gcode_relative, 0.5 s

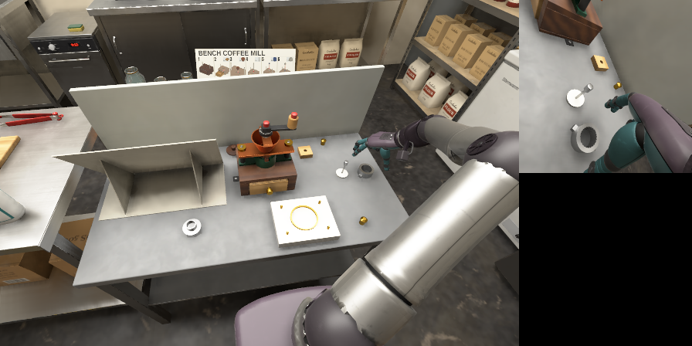R 554 -348 833, 6 -9 -99, 77 64 -1, 96, tips 15 -13 123, 24 105 124, 6 106 125, -10 40 62, -21 39 57. Base. Head -9 50. Camera 18 140 1483, 63 -10 -77, -15 -99 0

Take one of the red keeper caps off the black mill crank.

G91 G1 X0.3 Y1.2 Z1.0
M100 (ring) 0.1 -0.2 3.2
